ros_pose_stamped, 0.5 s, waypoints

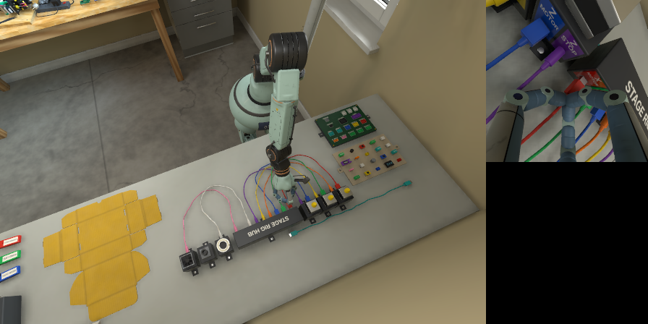R 494 -129 34, 58 -3 -81, 30 -92 25, 0, tips 0 -9 133, 6 3 131, -7 6 134. Base. Camera 705 -377 1019, -42 13 -90, 38 92 -4
pose: {position: {x: 0.4938, y: -0.1293, z: 0.0340}, orientation: {x: 0.934, y: 0.183, z: 0.296, w: 0.074}}
gripper: {position: 0.0000}
thumb: {thumb_x: 0.0000, thumb_y: -0.0086, thumb_z: 0.1335}
index: {index_x: 0.0056, index_y: 0.0028, index_z: 0.1309}
middle: {middle_x: -0.0065, middle_y: 0.0063, middle_z: 0.1345}
base: {forward: 0.0000, left: 0.0000, turn_left: 0.000}

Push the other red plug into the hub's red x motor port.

pose: {position: {x: 0.5098, y: -0.1296, z: 0.0337}, orientation: {x: 0.934, y: 0.183, z: 0.298, w: 0.074}}
gripper: {position: 0.0132}
thumb: {thumb_x: 0.0000, thumb_y: 0.0094, thumb_z: 0.1185}
index: {index_x: -0.0134, index_y: -0.0082, index_z: 0.1120}
middle: {middle_x: 0.0165, middle_y: -0.0097, middle_z: 0.1095}
base: {forward: 0.0001, left: 0.0000, turn_left: 0.000}
